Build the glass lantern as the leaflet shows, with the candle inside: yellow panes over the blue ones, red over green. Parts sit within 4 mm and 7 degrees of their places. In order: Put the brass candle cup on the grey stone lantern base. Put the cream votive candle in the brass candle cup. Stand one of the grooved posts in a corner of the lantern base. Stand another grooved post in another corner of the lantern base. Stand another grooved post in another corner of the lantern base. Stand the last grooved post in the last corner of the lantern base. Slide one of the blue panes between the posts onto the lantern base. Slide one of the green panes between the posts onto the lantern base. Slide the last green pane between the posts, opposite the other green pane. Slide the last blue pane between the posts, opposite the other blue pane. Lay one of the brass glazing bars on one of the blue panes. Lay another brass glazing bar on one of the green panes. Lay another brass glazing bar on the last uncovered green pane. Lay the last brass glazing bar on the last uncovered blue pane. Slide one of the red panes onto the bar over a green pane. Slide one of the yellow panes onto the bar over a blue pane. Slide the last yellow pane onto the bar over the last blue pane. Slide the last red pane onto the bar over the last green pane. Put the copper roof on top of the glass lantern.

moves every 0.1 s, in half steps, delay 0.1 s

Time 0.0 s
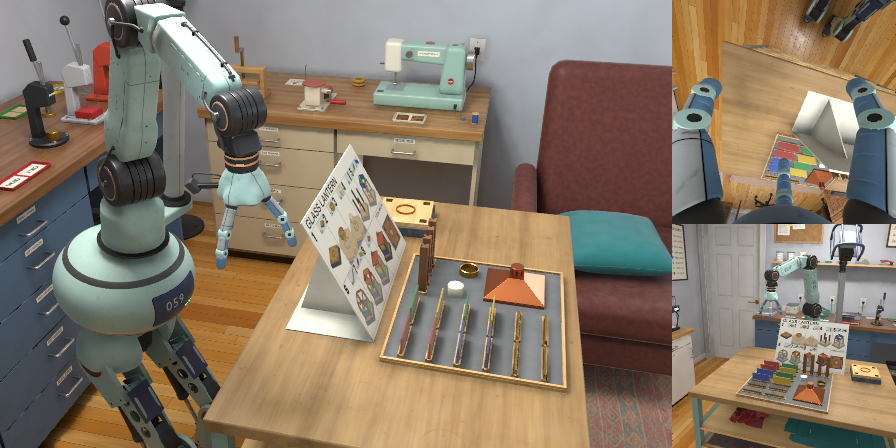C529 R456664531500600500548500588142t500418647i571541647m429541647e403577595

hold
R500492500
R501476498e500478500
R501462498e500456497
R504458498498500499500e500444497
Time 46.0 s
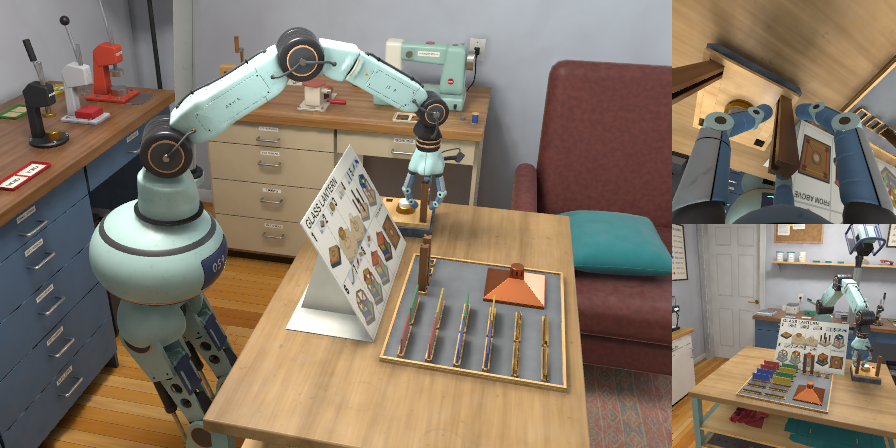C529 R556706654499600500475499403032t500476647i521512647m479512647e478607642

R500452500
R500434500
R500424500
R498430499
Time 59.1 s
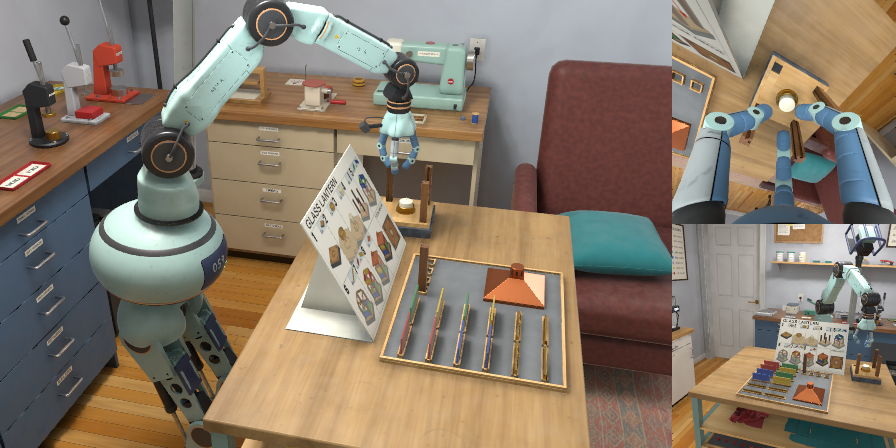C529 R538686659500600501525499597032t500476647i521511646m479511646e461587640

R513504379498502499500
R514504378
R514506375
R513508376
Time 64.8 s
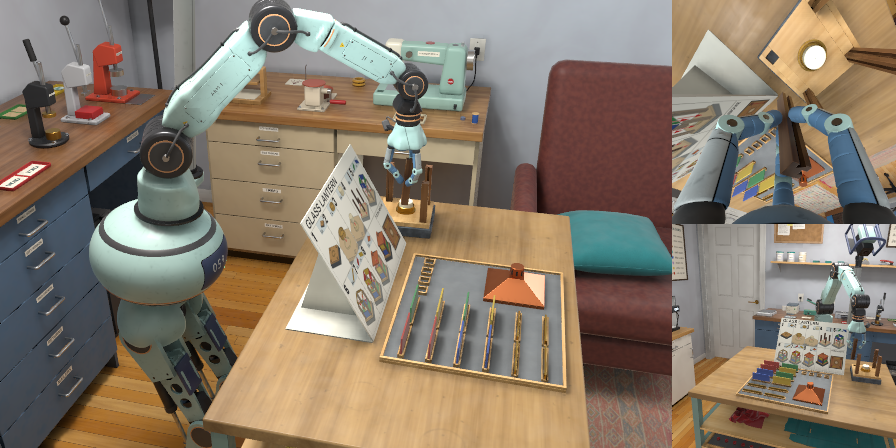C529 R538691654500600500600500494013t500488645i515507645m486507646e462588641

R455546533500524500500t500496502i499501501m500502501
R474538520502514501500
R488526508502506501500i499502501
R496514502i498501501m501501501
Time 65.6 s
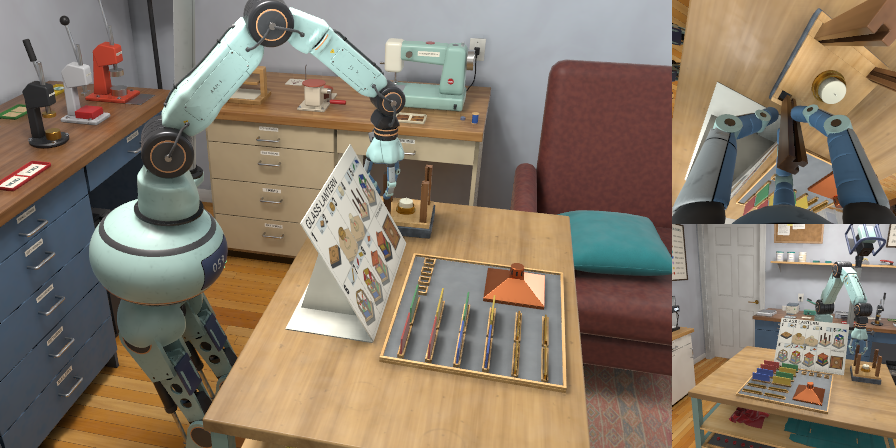C529 R530701660500600500598500478019t500484647i515509648m484510648e461588643

hold
Ri496499498m504499498
Rm504499498
hold
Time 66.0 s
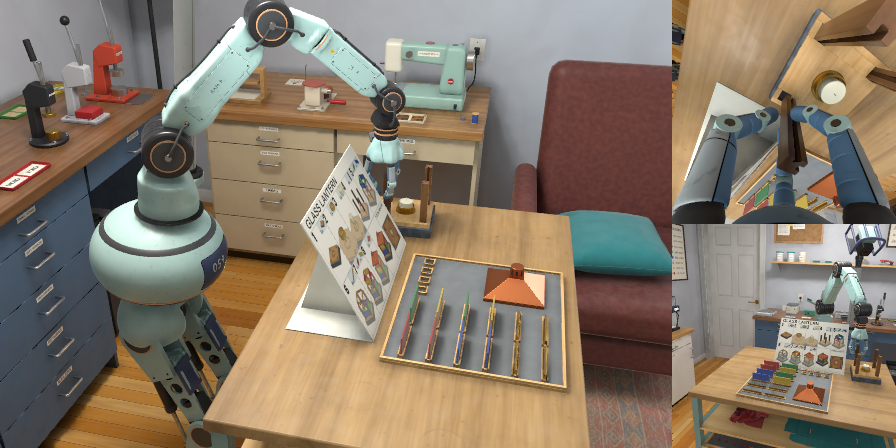C529 R530701660500600500598500478018t500484647i515509647m485509647e462588643

Ri496499498m504499498
hold
Ri496499498m505498498
R493504502500498500500
R487508503500496500500
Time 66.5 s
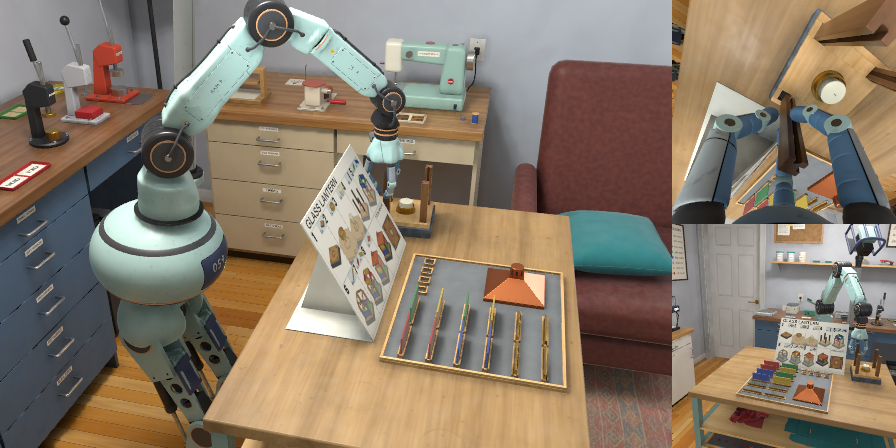C529 R530701660500600500598500478018t500484647i515508647m485508647e461588643

R490510502
R497514500i495499498m505499498
R501518498m506499498
R503518497
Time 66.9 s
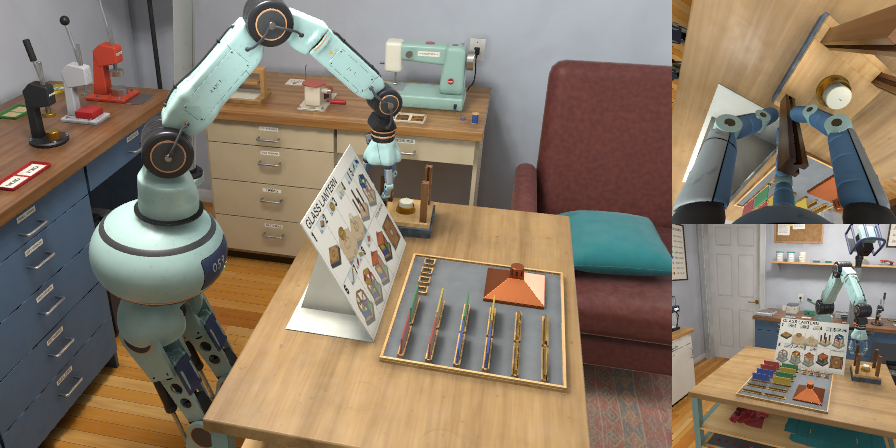C529 R528703661500600500598500480017t500484647i515508647m485508647e462588643

R501514498i495500498
R500506500m506500498
hold
hold
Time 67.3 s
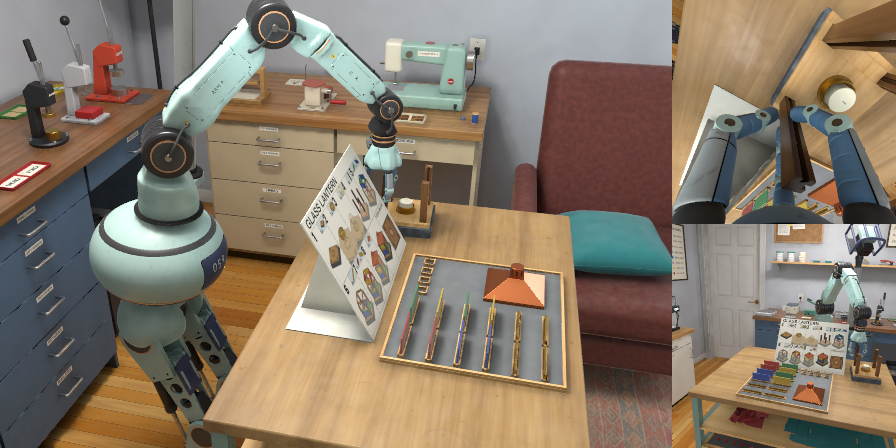C529 R528706660500600500598500480017t500484647i515508647m486508646e463589643

Ri494499498
Rm506500499
hold
Ri493499498
R500500500m506500498
R500496500
R500492500
R500492500
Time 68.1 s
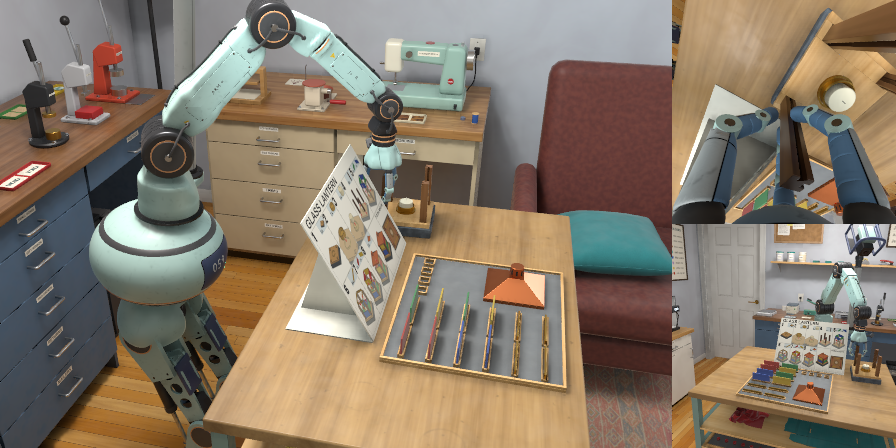C529 R528705660500600500598500480017t500484647i515508647m485508647e462588643

R500494500i492499498
Rm506501497
Ri492499497
hold
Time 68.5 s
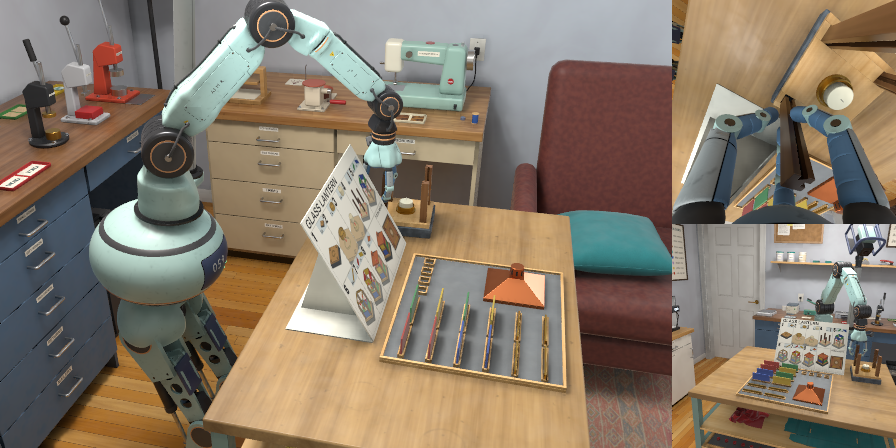C529 R528704660500600500598500480018t500484647i515508647m485509647e462588643

Rm507500497
Rm507499497
Rm508499497
hold
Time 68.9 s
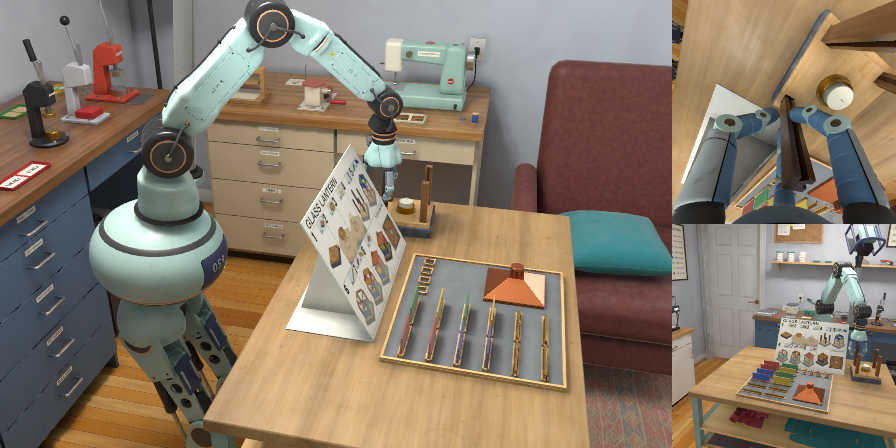C529 R528704660500600500598500480017t500484647i514508647m485509647e462588643

Rm508499497
hold
Rm508498497
hold
R502502501498502499500m509498497
R502506504498506499500
R502510504
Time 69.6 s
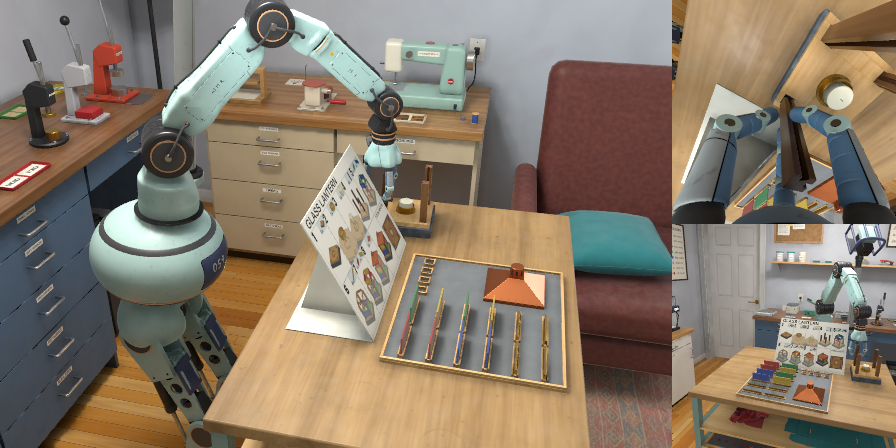C529 R529704660500600500598500479017t500484647i514508647m485509647e462588644

R499514502i493499496
R497518500
R497516500m509498497
R498510499i492499497
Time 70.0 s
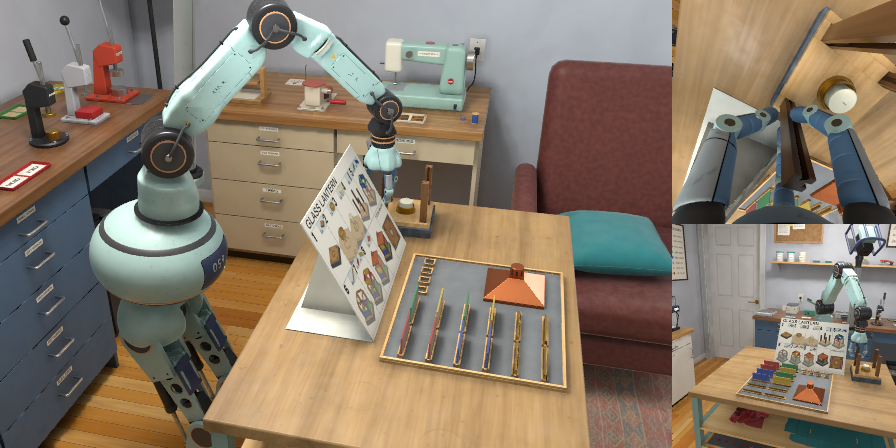C529 R528708661500600500597500477017t500484647i515508646m485508647e464590644

hold
R500500500
hold
hold
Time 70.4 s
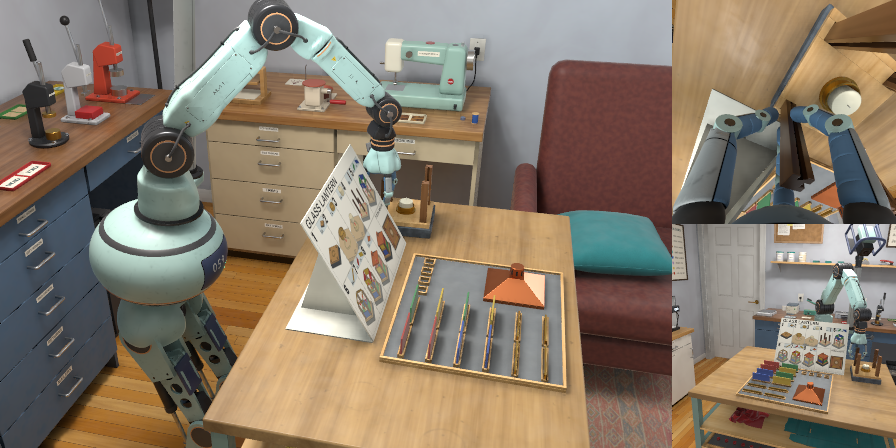C529 R528708661500600500597500477017t500484647i515508646m486508647e464590644

Rt500495500i495501497m504501497
Rt500492500i499503497m500504497
Ri500504498m499504497
Ri501503498m498504498
